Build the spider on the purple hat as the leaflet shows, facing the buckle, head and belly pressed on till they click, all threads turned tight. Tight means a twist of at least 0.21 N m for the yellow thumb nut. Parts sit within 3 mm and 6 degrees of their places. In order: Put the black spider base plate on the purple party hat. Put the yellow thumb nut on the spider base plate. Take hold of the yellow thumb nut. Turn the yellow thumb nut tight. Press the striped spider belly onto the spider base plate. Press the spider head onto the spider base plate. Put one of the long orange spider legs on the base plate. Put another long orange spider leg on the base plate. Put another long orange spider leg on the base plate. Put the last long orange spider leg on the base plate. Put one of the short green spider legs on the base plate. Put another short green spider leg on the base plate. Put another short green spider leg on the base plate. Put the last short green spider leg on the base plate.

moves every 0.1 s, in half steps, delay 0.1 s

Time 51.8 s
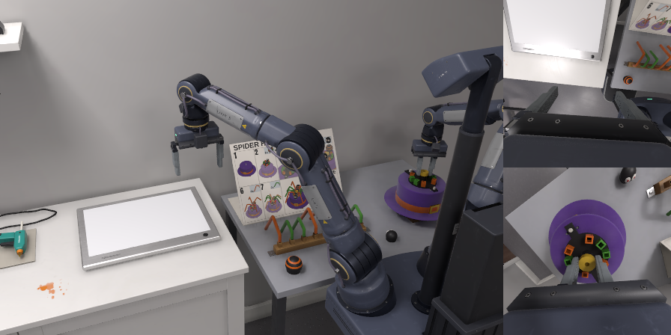C529 R658721627500600500400500507031e691632563 L463665538500600500593500537110e528629502

hold
R500500500500500500492
R500500500500506500500
R500500500502534501500
R500500500502568501500
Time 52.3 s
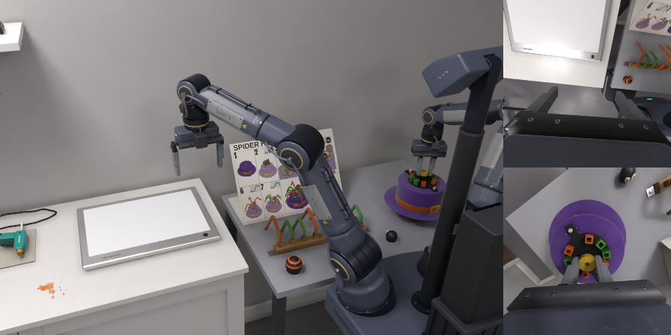C529 R658721627500600499401500512030e691632563 L463665538500600500593500537110e528629502

R501500498500596500500
R501500498500610500500
R501500498500614500500
R501500498500620500500
R501500498500622500500
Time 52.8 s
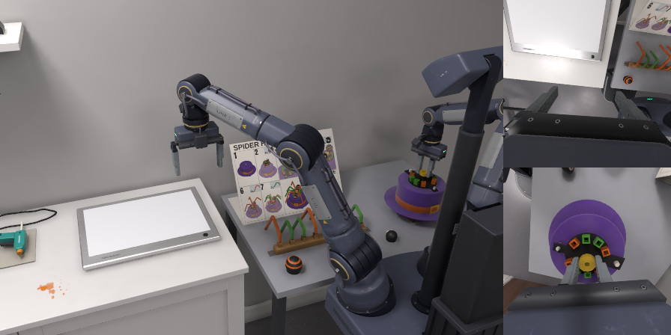C529 R657721627500600500452500588030e688631563 L463665539500600500593500537110e528629502

R501500498500618500500
R501500498500620500500
R502500497500620500500
R502500497500620500500
R502500497500616500500
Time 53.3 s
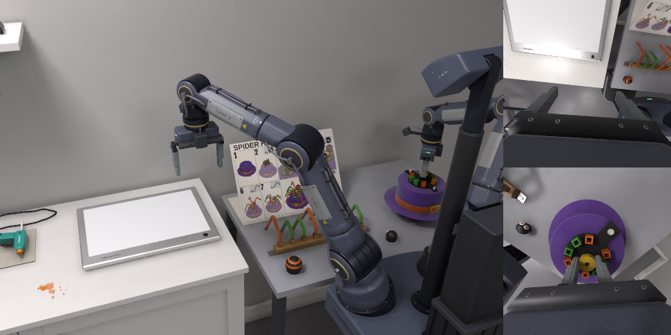C529 R657721628500600500557500582030e686630562 L463665539500600500593500537110e528629502

R502500497500620500500
R502500497498618499500
R500500496498620499500e498500503
R500500496500616500500
R500500496500618500500
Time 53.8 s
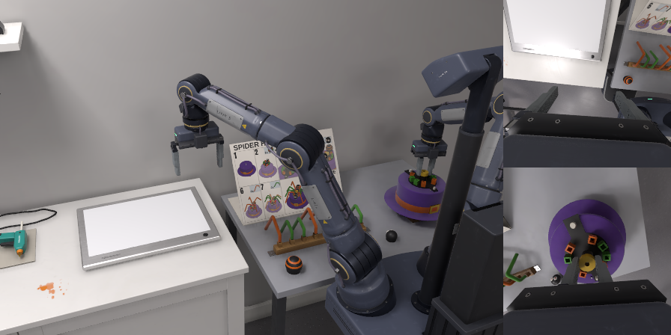C529 R658721628500600500599500485030e684629562 L463665539500600500593500537110e528629502

R501500498500620500500
R501500498500620500500
R501500498500620500500
R501500498500616500500
R501500498500616500500
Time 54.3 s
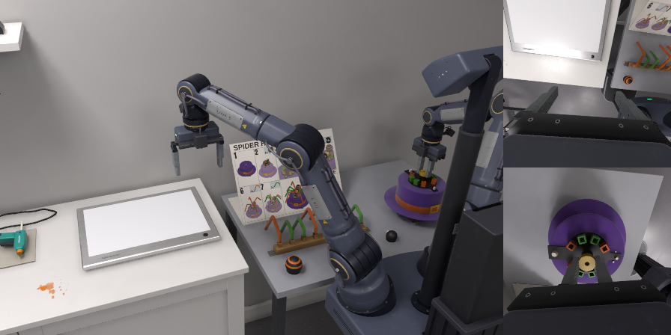C529 R658722628500600500530500404029e682628562 L463665538500600500593500537110e528629502

R501500498500616500500
R501500498500616500500
R501500498500604500500
R501500498500586500500
R501500498500550500500
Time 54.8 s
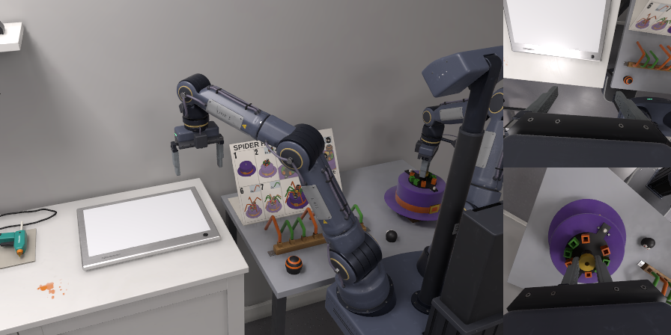C529 R658722628500600500434500425029e680627561 L463665538500600500593500537110e528629502

hold
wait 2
R501500498500500500510
R501500498500500500509
hold
hold
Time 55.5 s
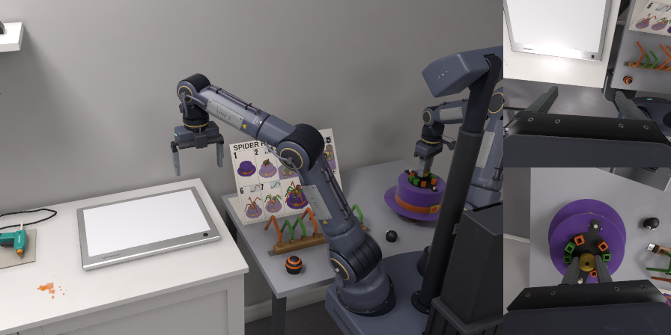C529 R658722628500600500424500435031e679627561 L463665538500600500593500537110e528629502

R501500498
hold
R501498498500482500500
R501498498500448500500
R501500498500416500500
